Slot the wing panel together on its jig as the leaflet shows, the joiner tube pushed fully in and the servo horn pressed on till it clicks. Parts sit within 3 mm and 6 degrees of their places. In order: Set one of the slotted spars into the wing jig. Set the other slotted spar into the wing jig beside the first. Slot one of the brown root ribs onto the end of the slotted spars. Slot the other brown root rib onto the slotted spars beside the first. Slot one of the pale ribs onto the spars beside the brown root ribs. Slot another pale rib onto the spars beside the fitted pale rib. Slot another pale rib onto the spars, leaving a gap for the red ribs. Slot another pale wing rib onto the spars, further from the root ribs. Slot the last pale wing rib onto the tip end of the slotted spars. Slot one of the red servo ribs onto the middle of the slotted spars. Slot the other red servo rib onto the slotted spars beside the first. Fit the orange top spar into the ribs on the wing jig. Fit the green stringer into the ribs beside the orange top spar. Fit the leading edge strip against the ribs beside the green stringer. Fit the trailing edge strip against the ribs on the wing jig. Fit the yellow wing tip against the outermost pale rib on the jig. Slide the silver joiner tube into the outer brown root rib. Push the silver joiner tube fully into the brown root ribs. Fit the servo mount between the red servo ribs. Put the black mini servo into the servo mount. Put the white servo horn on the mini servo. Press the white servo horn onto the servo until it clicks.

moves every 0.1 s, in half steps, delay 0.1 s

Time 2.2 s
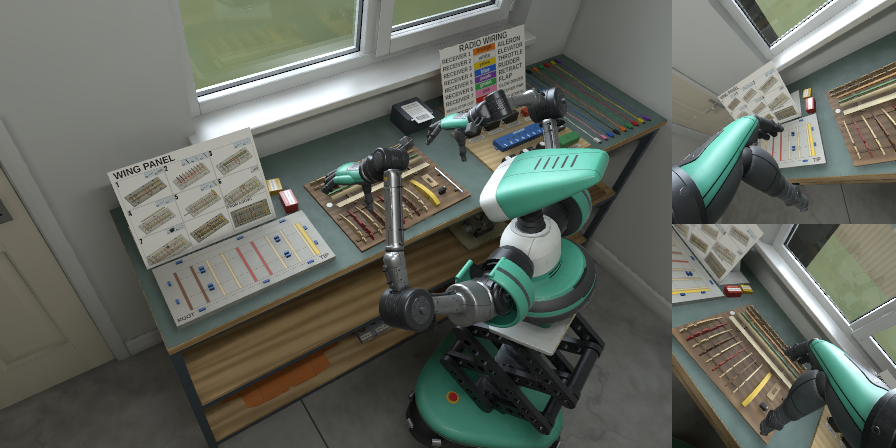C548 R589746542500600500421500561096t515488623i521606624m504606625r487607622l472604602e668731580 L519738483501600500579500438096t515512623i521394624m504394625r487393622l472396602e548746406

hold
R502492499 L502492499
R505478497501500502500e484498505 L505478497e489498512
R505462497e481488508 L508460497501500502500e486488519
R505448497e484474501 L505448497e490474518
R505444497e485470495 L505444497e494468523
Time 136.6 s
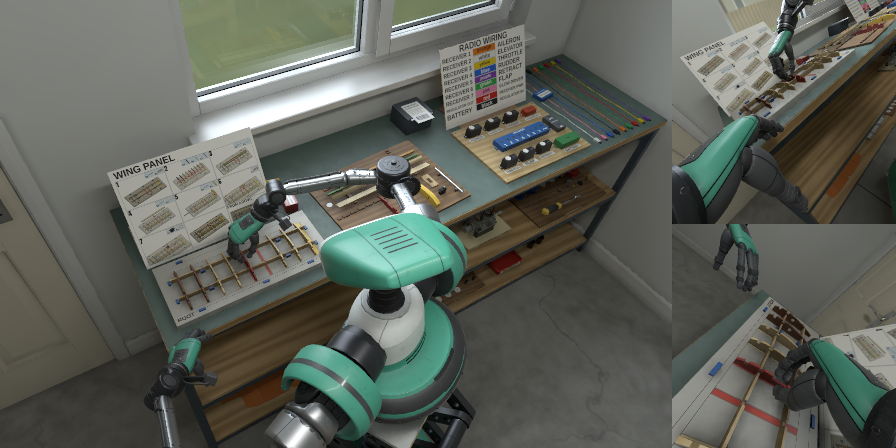C548 R446798482496600493414493449012t515533625i524560626m507560626r490540566l478540559e550749516 L429809404523593528511526404096t515512623i521394624m504394625r487393622l472396602e456751296

R570460536500498500500
R591476548
R601490551500498500500e604490499
R603498552500498500500e601492491
R603500552e597494484
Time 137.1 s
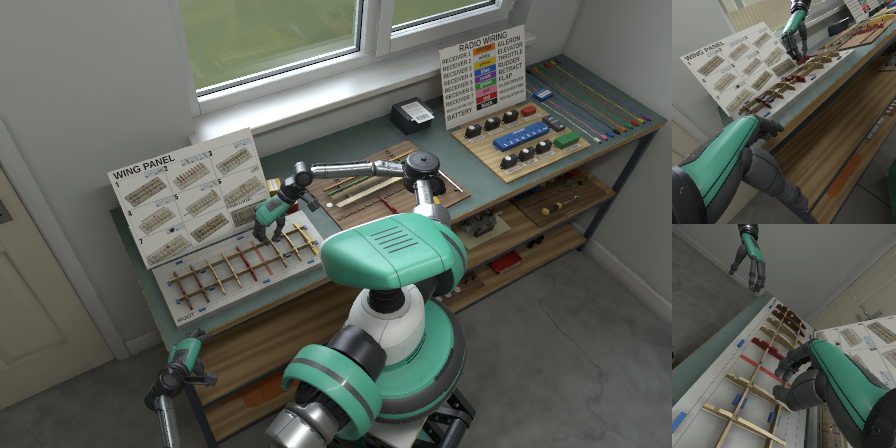C548 R465792492495600493415492449012t515533625i524560626m507560626r490540566l479539559e567747517 L429809404523593528511526404096t515512623i521394624m504394625r487393622l472396602e456751296

R603500552e597488477
R605500552500498500500
R603500552500496500500
R603500552
R603502552
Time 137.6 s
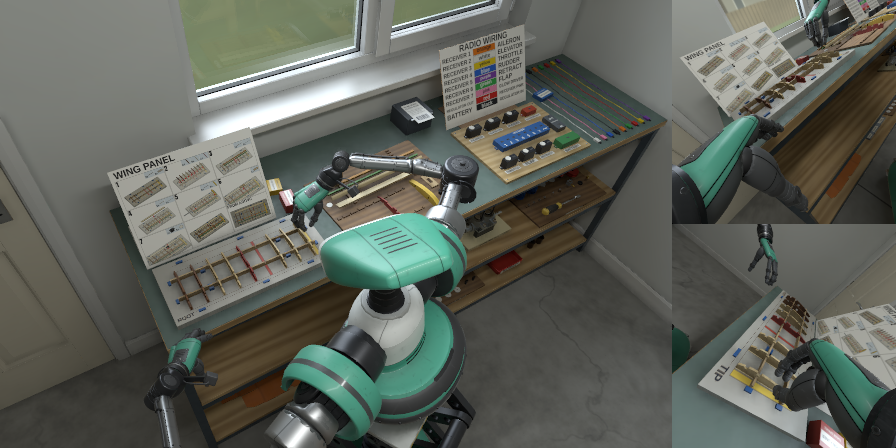C548 R491792507494600493416491447012t515533625i524560626m507560626r490540566l479539559e593745511 L429809404523593528511526404096t515512623i521394624m504394625r487393622l472396602e456751296

R605502552501498498500
R602500553
R602500553501496498500
R603500552
R603500552
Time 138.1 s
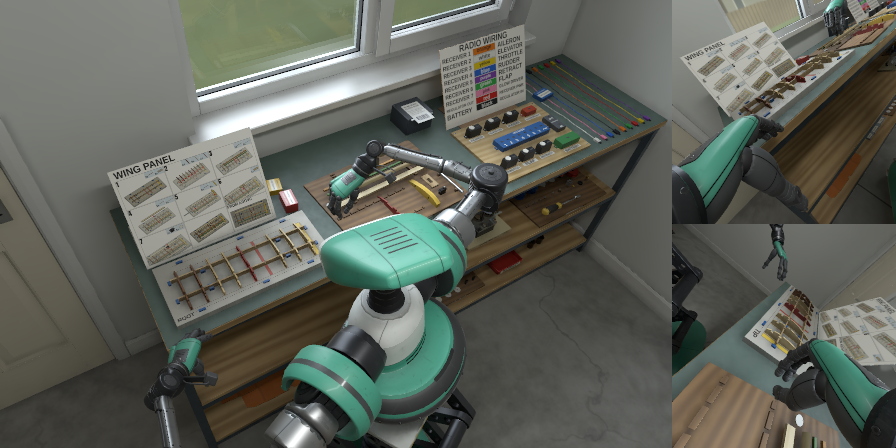C548 R517792521494600494417492445012t515533625i524560626m507560626r490540566l479539559e610742501 L429809404523593528511526404096t515512623i521394624m504394625r487393622l472396602e456751296

R603500552500498500500
R603500552
R601504551
R597510550501498498500
R581516542e507504492
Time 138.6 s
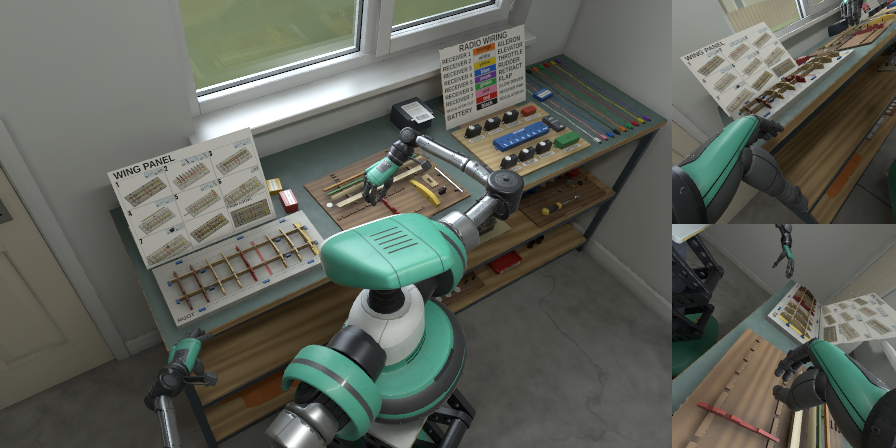C548 R546793537493600494418491444012t515533625i524560626m507560626r490540566l479539559e619740493 L429809404523593528511526404096t515512623i521394624m504394625r487393622l472396602e456751296

R554522528e503510497
R529522515e499506502
R513518507
R504510501
hold
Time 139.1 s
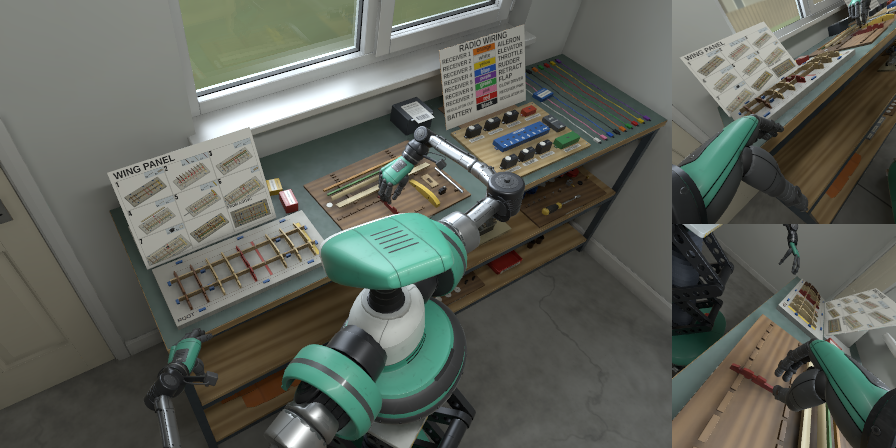C548 R554798541494600494418492444012t515533625i524560626m507560626r490540566l479539559e619741492 L429809404523593528511526404096t515512623i521394624m504394625r487393622l472396602e456751296

R500500500
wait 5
R500520500500498500500
R499538502
R499540502
R500530500
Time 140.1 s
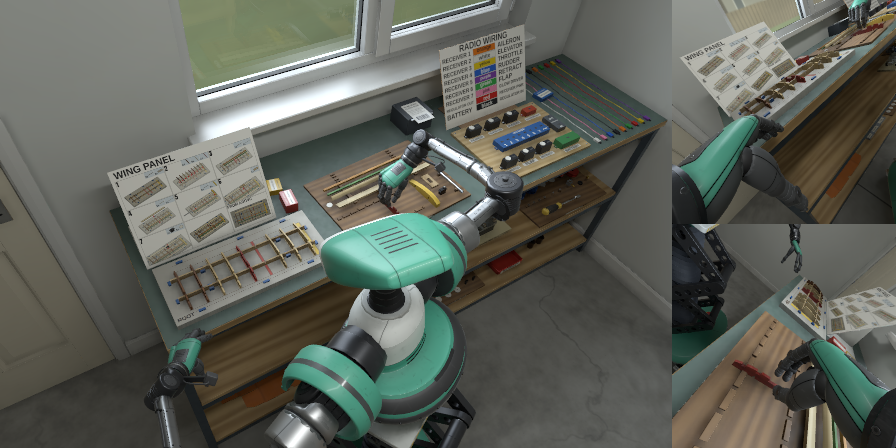C548 R554803541494600494418492443012t515533625i524560626m507560626r490540566l479539559e618741493 L429809404523593528511526404096t515512623i521394624m504394625r487393622l472396602e456751296

R501516498
hold
hold
Rt500503500i500496500m500496500
Rt500506500i500494500m500494500
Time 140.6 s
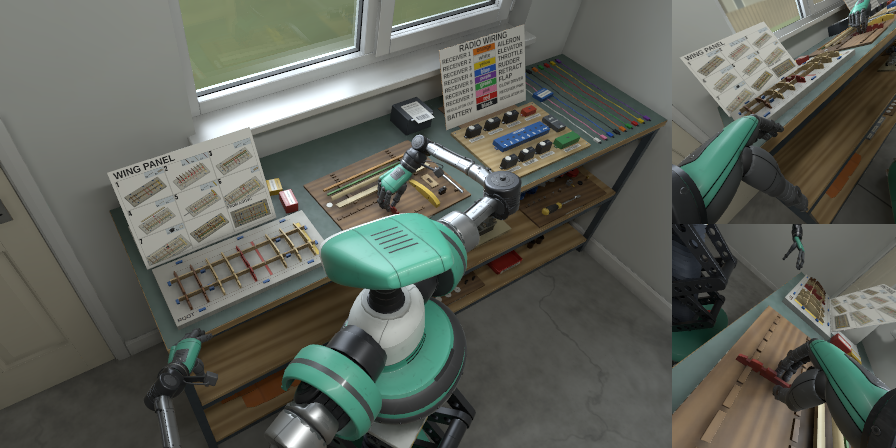C548 R554806541494600494418492443012t515533625i524560626m507560626r490540566l479539559e618742494 L429809404523593528511526404096t515512623i521394624m504394625r487393622l472396602e456751296

Ri500494500m500494500
Rt500505500i500493500m500494500
Ri500496499m500497499
Rt501507498i499496498m499496498l500500499
Rt501513495i498494496m499494496r500500497l500500498
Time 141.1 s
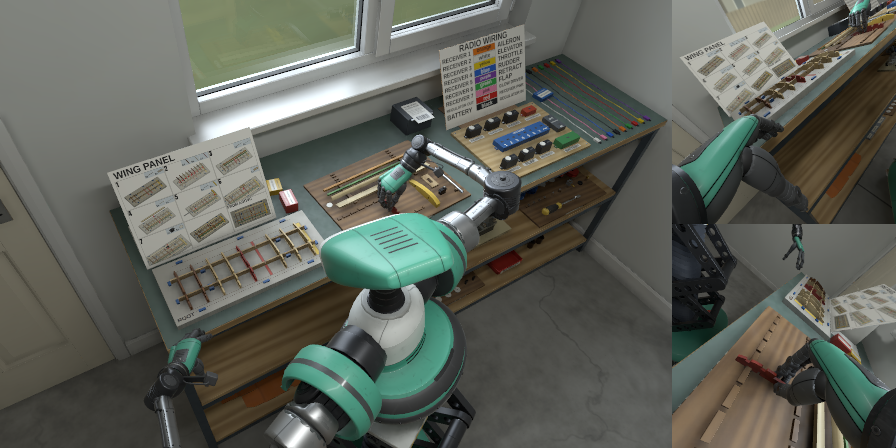C548 R554806541494600494418492443001t515537625i524553626m507554626r490540566l479539559e618741494 L429809404523593528511526404096t515512623i521394624m504394625r487393622l472396602e456751296

Rt502518492i498494496m499493496l501500497
R502496501t502517493i498493496r500500497
R500478500t502518494i498490497m499491497r500500497l501501497
R500460500t502516494m499491496r500500497
R500460500i497489496r500500497l500500498
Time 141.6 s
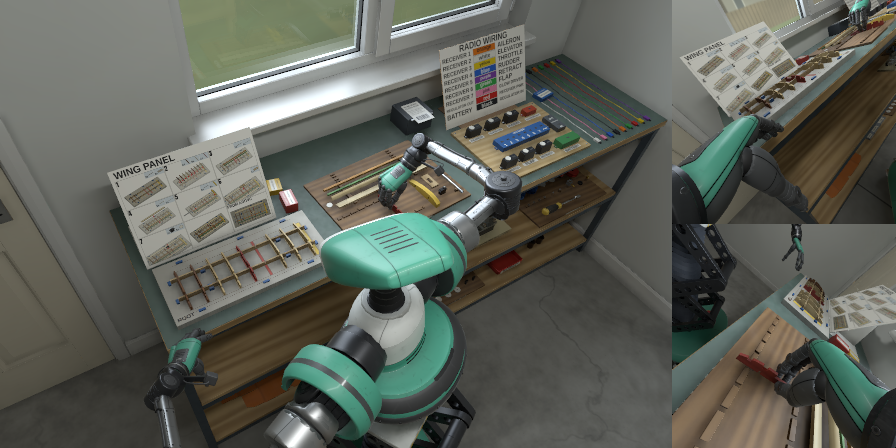C548 R554803541494600494418492443000t515540624i525553626m506554626r490540562l479539556e618741493 L429809404523593528511526404096t515512623i521394624m504394625r487393622l472396602e456751296

R500470500t502517494i497490496r500500497l500500498
R500484500498500499500
Rm500492496r500501498l500501498
hold
hold
